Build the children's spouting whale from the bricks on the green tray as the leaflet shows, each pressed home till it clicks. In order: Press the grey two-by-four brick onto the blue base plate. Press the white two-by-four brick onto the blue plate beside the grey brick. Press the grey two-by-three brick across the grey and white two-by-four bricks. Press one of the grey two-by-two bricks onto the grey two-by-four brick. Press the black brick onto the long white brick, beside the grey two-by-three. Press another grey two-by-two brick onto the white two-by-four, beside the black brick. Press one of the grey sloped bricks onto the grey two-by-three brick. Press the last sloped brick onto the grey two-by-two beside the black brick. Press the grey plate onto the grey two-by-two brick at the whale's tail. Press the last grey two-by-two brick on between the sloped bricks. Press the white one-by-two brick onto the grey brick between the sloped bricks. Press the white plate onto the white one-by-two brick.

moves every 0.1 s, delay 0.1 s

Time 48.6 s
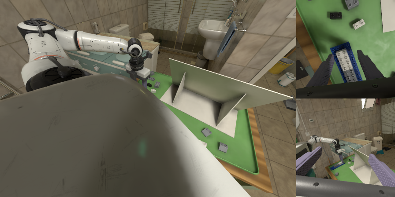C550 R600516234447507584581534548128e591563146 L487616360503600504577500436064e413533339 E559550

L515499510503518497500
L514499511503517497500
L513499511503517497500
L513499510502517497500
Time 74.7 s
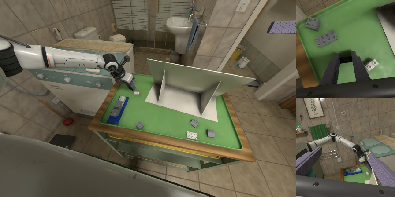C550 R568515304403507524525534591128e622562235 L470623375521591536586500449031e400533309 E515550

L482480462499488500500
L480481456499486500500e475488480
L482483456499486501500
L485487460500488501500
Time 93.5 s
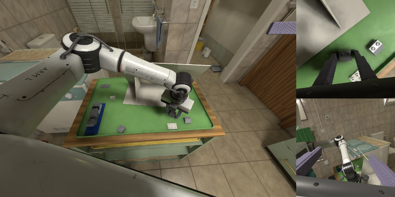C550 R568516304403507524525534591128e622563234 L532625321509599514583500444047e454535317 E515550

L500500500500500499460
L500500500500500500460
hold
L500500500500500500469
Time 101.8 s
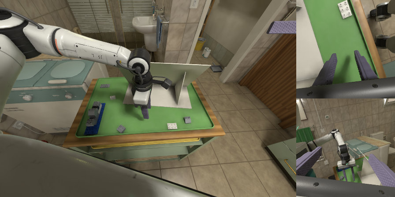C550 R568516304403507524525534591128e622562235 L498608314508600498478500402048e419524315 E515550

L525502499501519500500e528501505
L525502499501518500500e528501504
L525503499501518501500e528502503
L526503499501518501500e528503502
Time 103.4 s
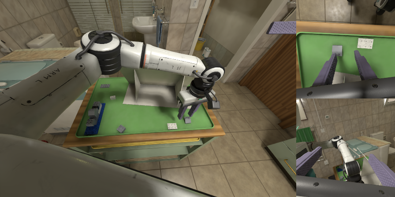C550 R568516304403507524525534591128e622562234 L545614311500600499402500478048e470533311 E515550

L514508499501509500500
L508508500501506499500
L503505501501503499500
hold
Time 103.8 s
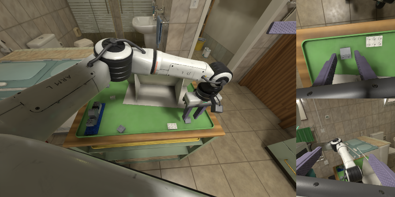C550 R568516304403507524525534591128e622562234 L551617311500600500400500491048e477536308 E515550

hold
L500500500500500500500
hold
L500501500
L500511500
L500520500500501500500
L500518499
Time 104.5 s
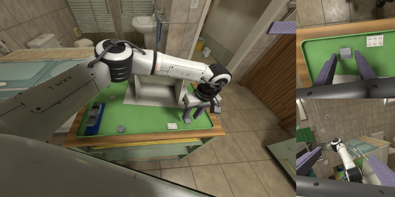C550 R568516304403507524525534591128e622562235 L551619311500600500400500491048e477537308 E515550

L500511500
L500505501
hold
L500500500
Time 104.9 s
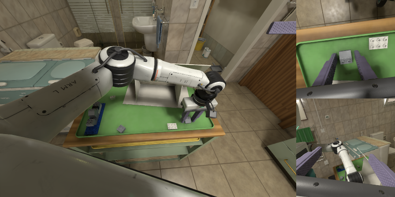C550 R568516304403507524525534591128e622562234 L551625311500600500400500492048e478540307 E515550

L500500500500500500460
L500500500500500500460
L500500500500500500460
hold
L500500500500500500464
hold
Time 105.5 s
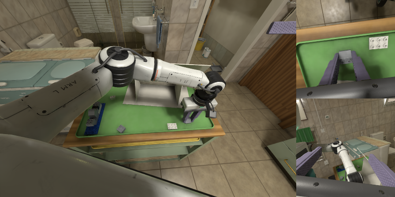C550 R568516304403507524525534591128e622562234 L551625311500600500400500492031e478540307 E515550

L500499500
L498494500500497500500
L495489500500493500500
L487486501500488500500
L479486501499484500500
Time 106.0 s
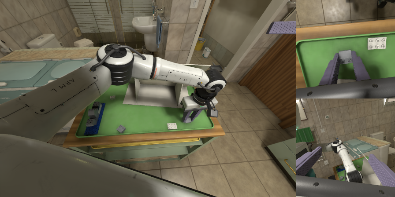C550 R568516304403507524525534591128e622562235 L549622311500600500401500485031e474537309 E515550

L475488502499482500500
L474491502499482500500
L475493502499482500500
L476493502499482500500e478489507
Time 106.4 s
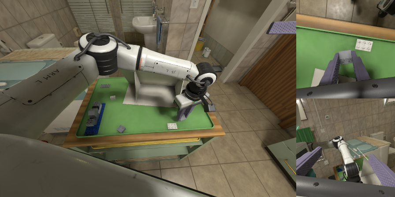C550 R568516304403507524525534591128e622562234 L540617312501600500408501462031e466534313 E515550

L476494502500482501500
L476494502500481501500
L477495502499481500500
L477494503499482500500
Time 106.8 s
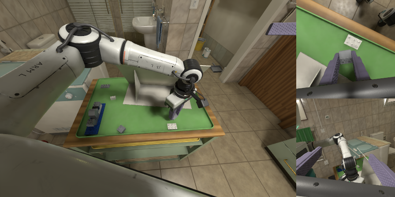C550 R568516304403507524525534591128e622563234 L528615313501600500424501435031e453529317 E515550

L477495503500482500500
L478495503500482501500
L478495503500482501500
L478495503499482500500
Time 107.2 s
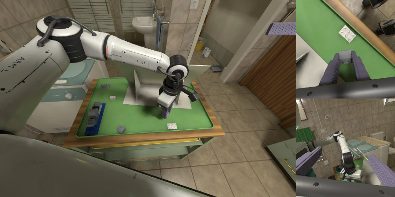C550 R568516304403507524525534591128e622563234 L519613314501600500442501419031e446527317 E515550

L477495503500482500500
L477495503500482500500
L478496503500482501500e480491497
L478496503499482501500
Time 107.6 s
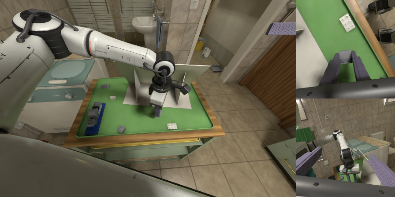C550 R568516304403507524525534591128e622563234 L509611316502600500467501406031e435525318 E515550

L477495504500482500500
L476495503500482500500
L476496503500482501500
L476496504499482501500
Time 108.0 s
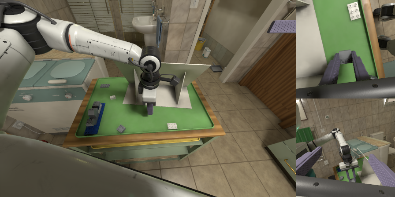C550 R568515304403507524525534591128e622562235 L499608317502600500494500400031e426521316 E515550

L476496504499482501500
L475496504500482501500
L474496504500482501500
L474497504500483500500
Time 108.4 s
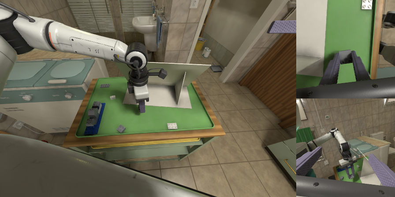C550 R568515304403507524525534591128e622562235 L489606319501600500522500402031e416520313 E515550

L476498504500485500500
L480500503500487501500
L486502502500491501500
L491503502500494501500e493498497
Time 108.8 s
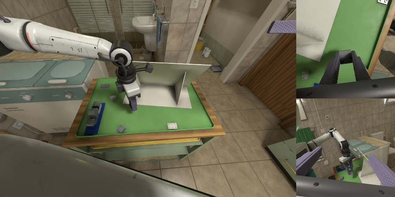C550 R568515304403507524525534591128e623562235 L478605321500600500545500411031e405520309 E515550

L495502501500497500500
hold
hold
hold
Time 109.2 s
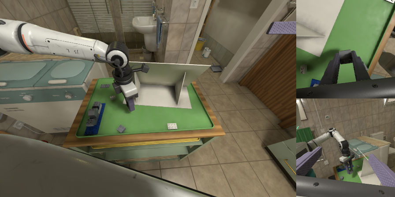C550 R568516304403507524525534591128e622562234 L476606321500600500549500413031e404520309 E515550

B500500505
B500500518
B500500536
R498500501 L499500501 B500500550
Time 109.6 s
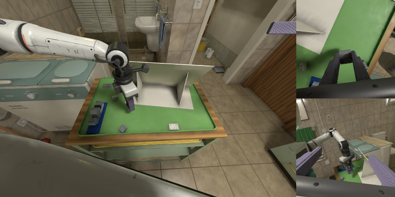C550 R568516304403507524525534591128e622562233 L476606321500600500549500413031e405520310 E515550

B500500558
L499500500500499500500 B500500559
R500500500 B500500552
B500500539
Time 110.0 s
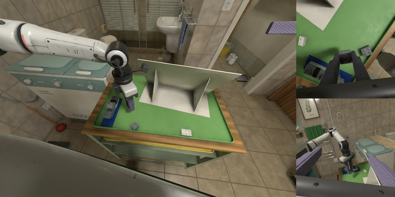C550 R568516304403507524525534591128e623562232 L476606321500600500549500413031e406520310 E515550

L501500500 B500500521
R502500499
L502500500
hold
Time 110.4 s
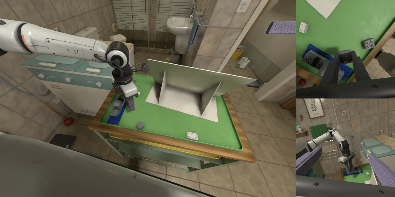C550 R568516304403507524525534591128e622562235 L476606321500600500549500413031e404520309 E515550

hold
hold
hold
L500499500500499500500
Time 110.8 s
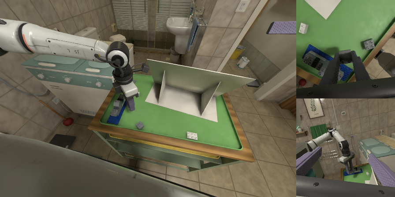C550 R568516304403507524525534591128e622562235 L476606321500600500549500413031e404520309 E515550

L498494502500496500500
L496488504500492500500
L491487509500488500500
L487490514500485499500
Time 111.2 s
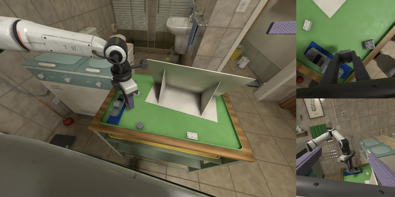C550 R568516304403507524525534591128e622562235 L475603323500600500557500418031e403519308 E515550

L485495518501483499500
L484500520501483500500
L485503520500483501500
L486505519500483501500
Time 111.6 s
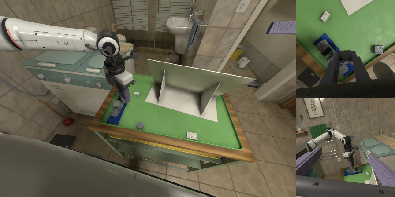C550 R568516304403507524525534591128e622562235 L467602332501600501578500437031e398520305 E515550

L487506519501483500500
L487507520501483500500
L487509521500483500500
L488511521499484500500e502502502
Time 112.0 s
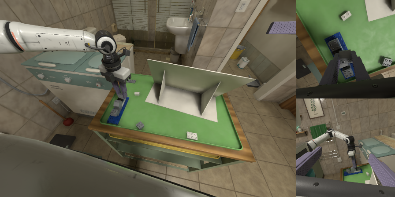C550 R568516304403507524525534591128e622562235 L462604339500600501590500456031e397522305 E515550

L490512519500486500500
L493512515500488500500
L495511510500491500500
L497509505500494501500
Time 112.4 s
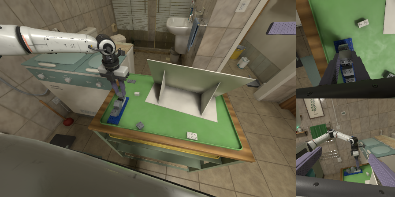C550 R568516304403507524525534591128e622563234 L459610347500600500597500476031e398524306 E515550

L499505502
hold
hold
L500502499
L500505499500500499500
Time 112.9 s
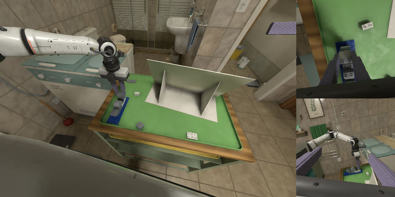C550 R568516304403507524525534591128e622563234 L458612348499600500598501479031e398525307 E515550

L500505499
L500504499
hold
hold
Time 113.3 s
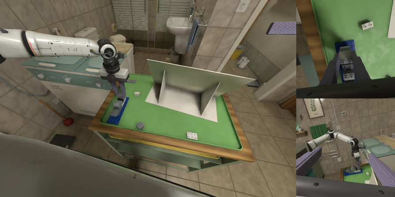C550 R568516304403507524525534591128e622563234 L458613347500600500598500479031e398525307 E515550

L500502500
L500504500
L500506500
L500507500
L500509500
L500508500
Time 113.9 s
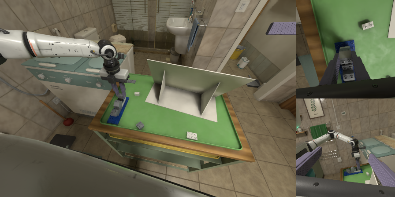C550 R568516304403507524525534591128e622563235 L458614348500600500598500479031e398526307 E515550

L500508500
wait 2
L500504500
L500501500500501500513
hold
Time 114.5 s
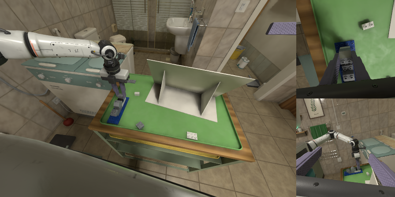C550 R568516304403507524525534591128e622563235 L458614348500600500598500479031e398526307 E515550

L500500500
hold
hold
L500500500
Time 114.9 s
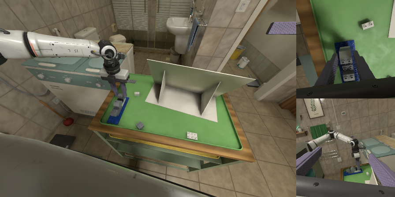C550 R568516304403507524525534591128e622563234 L458614347500600500598500478044e398526307 E515550

L500499500500500500536
L500491500
L501483503500499500500
L504488517
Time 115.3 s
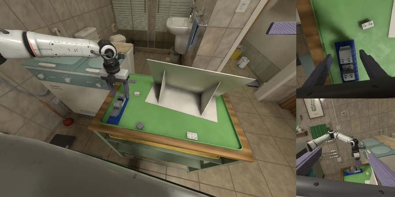C550 R568516304403507524525534591128e622563234 L458613347500600500598500478080e398525307 E515550

L507499533501500500500
L508507543502501499500
L509511546503501499500
L509511547504500499500e532510515
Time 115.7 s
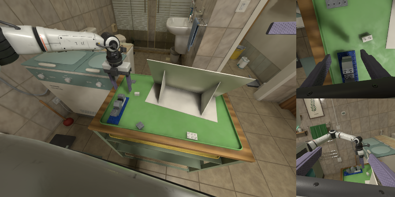C550 R568516304403507524525534591128e622563234 L461611359501600501598500478080e405526311 E515550

L509510549506500499500e532511513
L509508550507500499500e533512511
L508507549507500499500
L507505543507500499500
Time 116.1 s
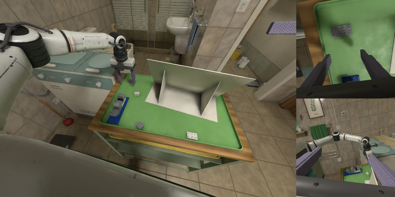C550 R568516304403507524525534591128e622562234 L465615380502600507598500478080e420531316 E515550

L506505535506500499500
L505506526505500499500
L503507516504499499500
L501504508
